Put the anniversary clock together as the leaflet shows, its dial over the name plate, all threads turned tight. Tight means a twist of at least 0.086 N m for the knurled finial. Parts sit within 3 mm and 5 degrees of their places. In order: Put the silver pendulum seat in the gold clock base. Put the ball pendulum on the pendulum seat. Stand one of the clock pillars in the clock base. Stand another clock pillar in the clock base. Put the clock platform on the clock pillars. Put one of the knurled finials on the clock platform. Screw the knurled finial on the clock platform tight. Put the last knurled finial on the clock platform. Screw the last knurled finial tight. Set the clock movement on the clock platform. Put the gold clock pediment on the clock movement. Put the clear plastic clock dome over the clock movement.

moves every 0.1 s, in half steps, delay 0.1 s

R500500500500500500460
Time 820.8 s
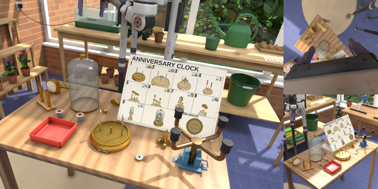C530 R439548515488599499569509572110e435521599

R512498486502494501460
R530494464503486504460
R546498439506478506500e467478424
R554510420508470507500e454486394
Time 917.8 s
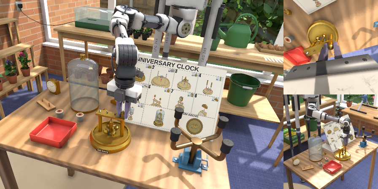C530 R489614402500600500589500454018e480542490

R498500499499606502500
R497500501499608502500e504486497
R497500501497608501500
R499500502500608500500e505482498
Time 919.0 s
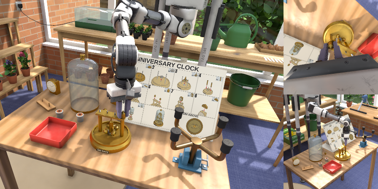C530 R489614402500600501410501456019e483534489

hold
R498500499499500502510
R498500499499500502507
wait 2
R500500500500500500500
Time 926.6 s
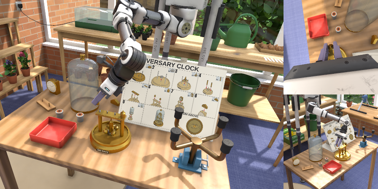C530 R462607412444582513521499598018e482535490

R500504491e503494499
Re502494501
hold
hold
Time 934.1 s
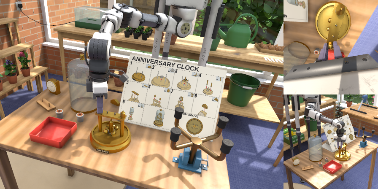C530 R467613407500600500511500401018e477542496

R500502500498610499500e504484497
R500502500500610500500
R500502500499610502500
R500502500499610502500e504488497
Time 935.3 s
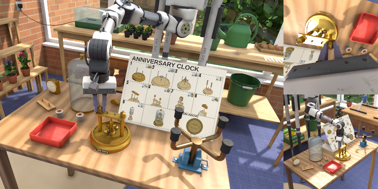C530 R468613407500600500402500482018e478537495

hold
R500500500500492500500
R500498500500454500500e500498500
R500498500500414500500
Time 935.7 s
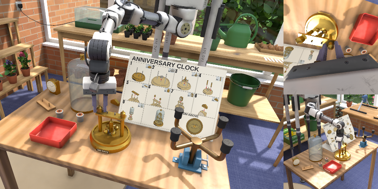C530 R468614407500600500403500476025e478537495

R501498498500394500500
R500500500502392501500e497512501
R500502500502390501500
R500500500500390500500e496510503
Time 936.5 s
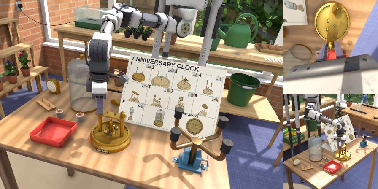C530 R467613407500600500522500403025e477542496

R500500500500392500500e497508501
R500502500500390500500
R500500500502390501500
R500500500502390501500e499508497
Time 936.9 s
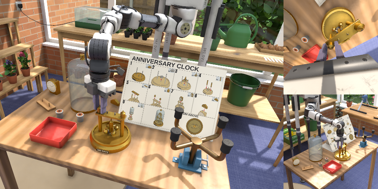C530 R468613407500600499585500448025e476543496

R500500500502390501500
R500500500500390500500e498506499
R500500500501390498500
R500500500502390501500e499508502
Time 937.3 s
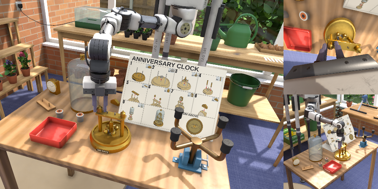C530 R468613407500600500597500525025e476545497

R500500500502392501500
R500498500500392500500e499502502
R500500500500390500500
R500500500502390501500e501500498
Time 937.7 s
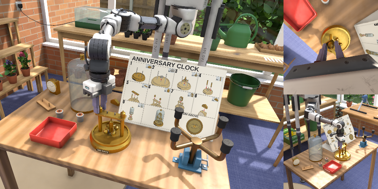C530 R468613407500600500551500586025e476547497

R500500500502390501500
R500500500500390500500
R500502500500390500500e498506503
R500500500502398501500
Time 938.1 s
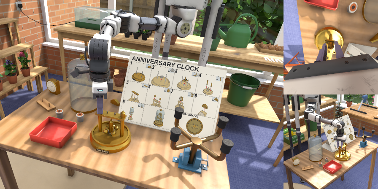C530 R468613407500600499473501596025e475549497

R500498500502434501500
R500500500
hold
R500500500500500500487
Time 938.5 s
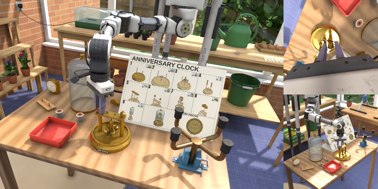C530 R467613407500600500438500579025e475549497

hold
hold
hold
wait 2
R500500500500508500500
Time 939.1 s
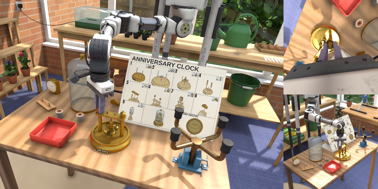C530 R467613407500600500438500579018e475549497

R500500500498544499493e499496502
R500500500498584499504
R500500500498606499500e500492500
R500500500500610500500
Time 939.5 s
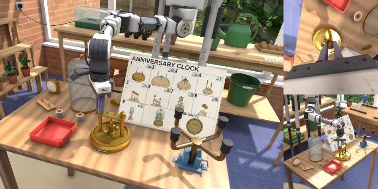C530 R467613407500600500465500594018e475549497

R500500500500610500500e502494497
R500500500498610499500
R500500500497610501500e499492502
R500500500499608502500
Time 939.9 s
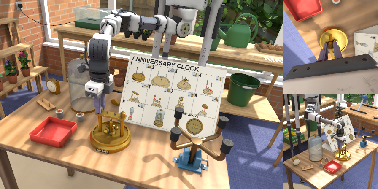C530 R467613407500600500543500590018e476548497

R500500500500608500500e503488499
R500500500498610499500
R500500500498610499500e501488498
R500500500500610500500
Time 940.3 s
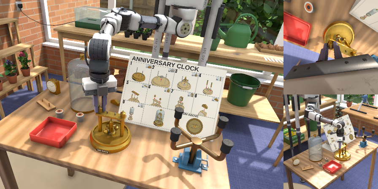C530 R467613407500600500594500533018e476546496

R500500500500610500500
R500500500500610500500e502494501
R500500500498610499500
R500500500497610501500e501488498
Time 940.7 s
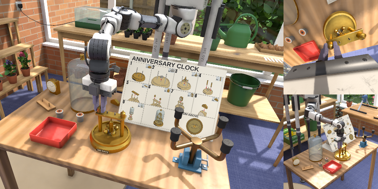C530 R467613407500600500589500455018e476544496

R500500500500610500500
R500500500500610500500e504488497
R500500500498610499500
R500500500497610501500e502486497
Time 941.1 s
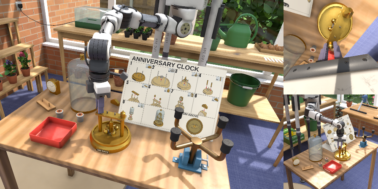C530 R467613407500600500530500405018e477542496

R500500500497610501500
R500500500498608499500e503486499
R500500500498608499500
R500500500500610500500e505488496
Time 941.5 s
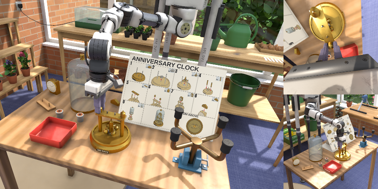C530 R467613407500600500453500412018e477540496

R500500500500610500500
R500500500500602500500e506484497
R500500500499566502500
hold
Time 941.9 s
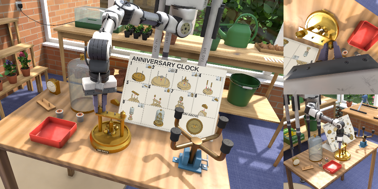C530 R468613407500600500405500470018e478537495

R500500500500504500500
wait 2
R500500500500500500510
R500500500500500500507
hold
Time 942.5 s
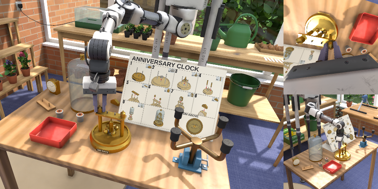C530 R468613407500600500402500481018e478536495

hold
R500500500500492500500
R500500500500456500500
R500500500500416500500
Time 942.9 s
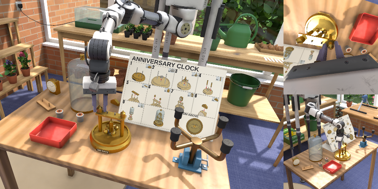C530 R468613407500600500402500479025e478537495

R500500500500394500500e495510504
R500502500502390501500
R500500500502390501500
R500500500502392501500e497510501
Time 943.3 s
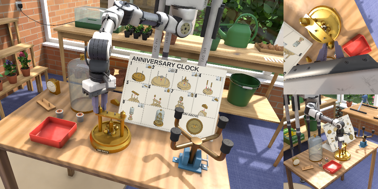C530 R468613407500600500438500422025e477539496

R500500500500392500500
R500500500500390500500e497508501
R500502500503390499500
R498500499502390501500e499510497
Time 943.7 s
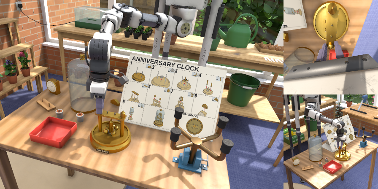C530 R468613407500600499512499401025e477542496

R500500500500390500500
R500500500500390500500e498504503
R500500500502390501500
R500500500502390501500
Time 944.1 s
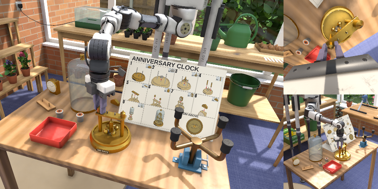C530 R467613407500600499580499440025e476544496

R500500500503390499500e500510500
R500500500500392500500
R500500500500392500500e498504503
R500500500502390501500
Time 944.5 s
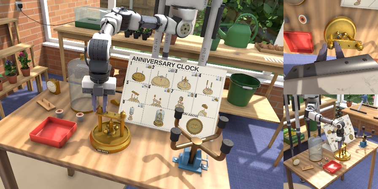C530 R467613407500600500599500515025e476546496

R501500498502390501500e501504498
R503502499500390500500
R500500500500390500500e498506503
R499500502502390501500
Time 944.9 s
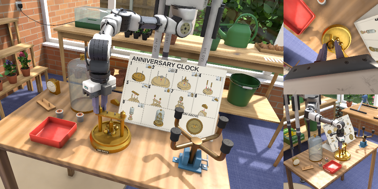C530 R468613407500600500559500581025e476547497

R500500500502390501500e501500498
R500500500500390500500
R500498500500390500500
R500500500502398501500e500508500
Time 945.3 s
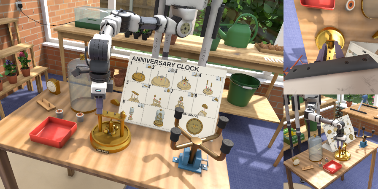C530 R468613407500600500483500598025e475548497

R500500500502436501500
R500500500500476500500
R500500500
R500500500500500500487
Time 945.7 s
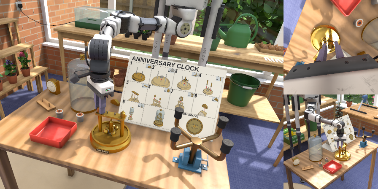C530 R468613407500600500439500579025e475549497

hold
hold
hold
hold
hold
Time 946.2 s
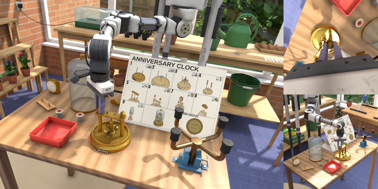C530 R468613407500600500438500579019e475549497

R500500500500508500500
R500500500500544500493e501496498
R500500500498584499500
R500500500498604499500e500492500
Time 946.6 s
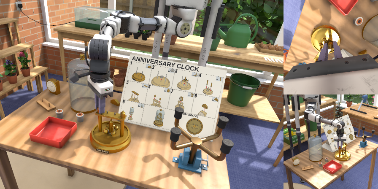C530 R468613407500600500449500586018e475549497

R500500500498608499500
R500500500500610500500e502494497
R500500500500610500500
R500500500498610499500e500492500
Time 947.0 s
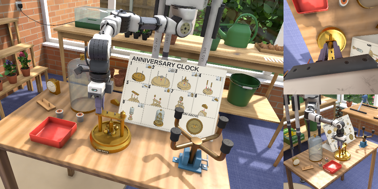C530 R468613407500600500524500597018e476548497

R500500500498610499500
R500500500499610502500e502488501
R500500500499610502500
R500500500500610500500e503488499
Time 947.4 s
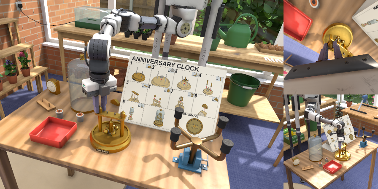C530 R468613407500600500586500551018e476547496

R500500500498610499500
R500500500498610499500
R500500500498610499500e501490503
R500500500500610500500
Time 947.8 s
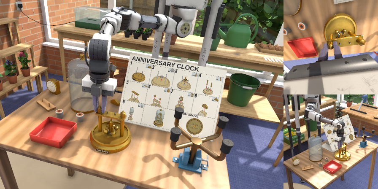C530 R467613407500600500596500474018e476545496

R500500500500610500500
R500500500500608500500e503490499
R500500500497608501500
R500500500497610501500e502484501
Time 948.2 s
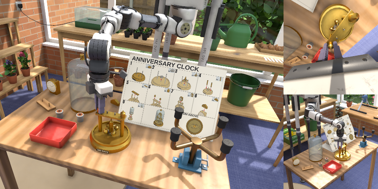C530 R467613407500600500549500413018e476543496

R500500500498610499500
R500500500498610499500
R500500500498610499500e503488499
R500500500498610499500
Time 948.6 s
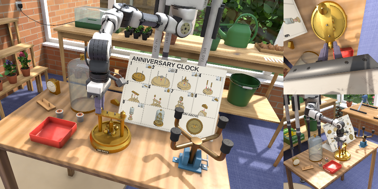C530 R467613407500600500472500404018e477541496

R500500500500610500500e505484498
R500500500499610502500
R500500500499602502500
R501500498500566500500
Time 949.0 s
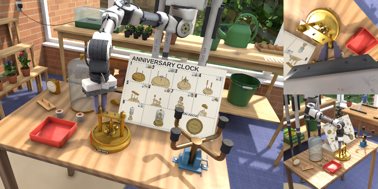C530 R467613407500600500411500454018e478538495

hold
hold
hold
R500500500500500500510
R500500500500500500507
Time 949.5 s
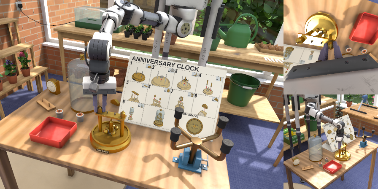C530 R468613407500600500402500481018e478538495

hold
hold
hold
hold
R500500500500476500500e502494501
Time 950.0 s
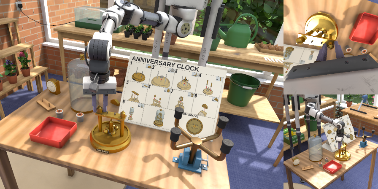C530 R468613407500600500402500481025e478538495

R500500500500434500500
R500500500500402500500
R500500500500392500500e495512504
R500500500500390500500
